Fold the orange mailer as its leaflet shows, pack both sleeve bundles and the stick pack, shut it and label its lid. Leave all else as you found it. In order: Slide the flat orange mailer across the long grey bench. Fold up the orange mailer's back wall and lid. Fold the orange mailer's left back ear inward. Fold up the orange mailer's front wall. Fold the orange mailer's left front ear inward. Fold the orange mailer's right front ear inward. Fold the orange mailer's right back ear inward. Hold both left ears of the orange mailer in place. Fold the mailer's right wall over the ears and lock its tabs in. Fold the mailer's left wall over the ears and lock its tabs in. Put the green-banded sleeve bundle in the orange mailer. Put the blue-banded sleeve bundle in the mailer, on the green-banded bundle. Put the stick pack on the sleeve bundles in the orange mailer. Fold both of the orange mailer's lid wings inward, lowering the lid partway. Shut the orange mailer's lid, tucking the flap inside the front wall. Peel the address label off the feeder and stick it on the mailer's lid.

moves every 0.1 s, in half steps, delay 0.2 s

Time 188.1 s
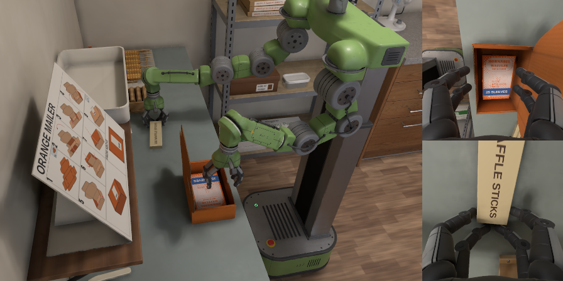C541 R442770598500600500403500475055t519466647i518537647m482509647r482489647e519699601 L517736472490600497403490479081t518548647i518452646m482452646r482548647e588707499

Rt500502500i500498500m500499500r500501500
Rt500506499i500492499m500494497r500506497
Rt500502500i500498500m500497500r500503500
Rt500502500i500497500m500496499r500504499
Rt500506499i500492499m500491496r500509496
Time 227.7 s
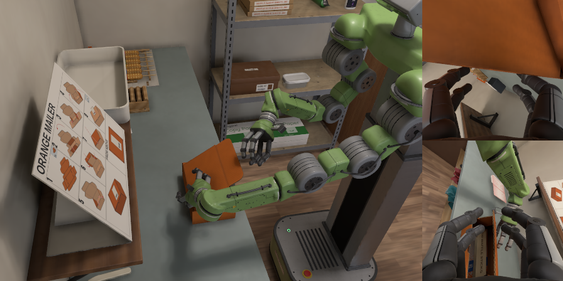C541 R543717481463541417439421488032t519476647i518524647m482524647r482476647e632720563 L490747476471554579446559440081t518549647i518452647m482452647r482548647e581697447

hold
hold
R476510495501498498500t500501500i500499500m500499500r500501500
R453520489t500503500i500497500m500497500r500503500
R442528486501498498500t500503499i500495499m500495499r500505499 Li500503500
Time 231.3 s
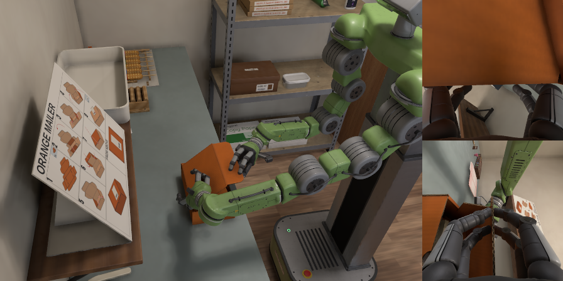C541 R529730478451495413507400502000t519493643i518506643m482505643r482492644e631737563 L489747474468549581452565441082t519550646i518452646m482452647r482548647e582698445

R490510497495502532500 L504500501503496497500t500496500
R488510497495502532500 L504500501503498497500
R488510497493500531500r500525485 L504500501503498497500
R488510497493500531500 L504500501503496497500t501497500
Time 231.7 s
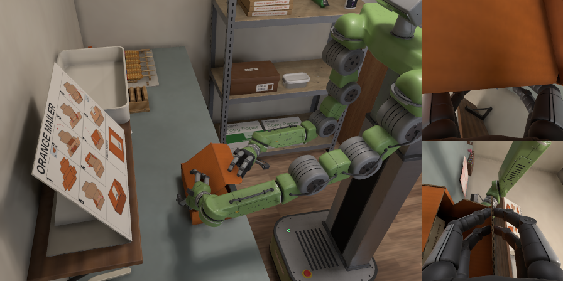C541 R528732478453481414528404506000t519493643i518506643m482505643r482492643e628740562 L489747474467548581454567441081t518549647i518452646m482452647r482548647e582698445

R487510496493502531500 L504500501503496497500i500499501
R487510496493502531500 L504500501503496497500
R488510497493500531500 L504500501
R488508497494500529500m500477486 L504500501503496497500t501497499
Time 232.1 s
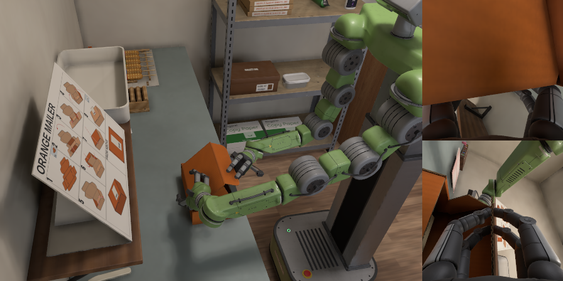C541 R526734477459467415548413510000t519493643i518506643m482505643r482493643e621741559 L489746474467547582455568442081t518549647i518452647m482452647r482548647e582698445

R492506498495500517500
Rt500508496i500483491m500482490r500519490
R496506499t500503498i500494497m500494497r500507497
R492510498502500494500t500499500i500501500m500499500r500499500
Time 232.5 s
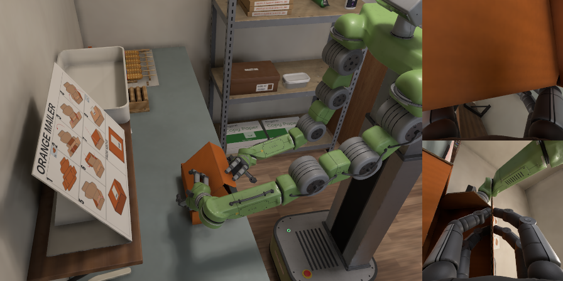C541 R524735477465458416561422513000t519492644i518506643m482506643r482493643e616741557 L489746474466546582456569443081t519548646i518451647m482452647r482548647e582698445

R492514498503500482500m500501500
R496514499506500473500m500498499 Lt500498501
R501510498507500469500t500500499i500500499m500496499r500498501 L506500502499500498500
R504508499507500469500t500497500i500503500m500496498r500495501 L506500502498500499500i500501500
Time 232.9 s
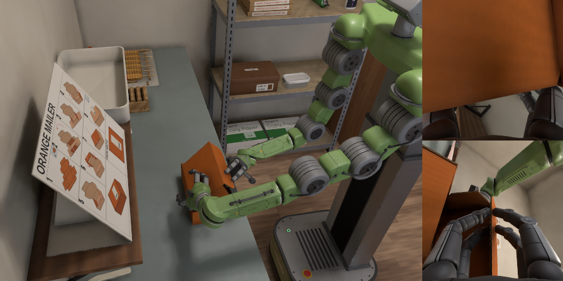C541 R523737477462462416556418512002t519491644i518508643m482513645r482493643e617741557 L489746474466546582456569443081t519548646i518451647m482452647r482548647e582698445

R505508497506500471500t500492501i500509502m500499499r500492502 L506502502498500499500i500501499
R505508497506498471500t500490502i500510503m500500499r500492502 L506502502498500499500
R507508498506498471500t500489503r500493502 L506502502498502499500
R506508500507500469500t500489502i500506501m500500499r500493501 Lt501496500
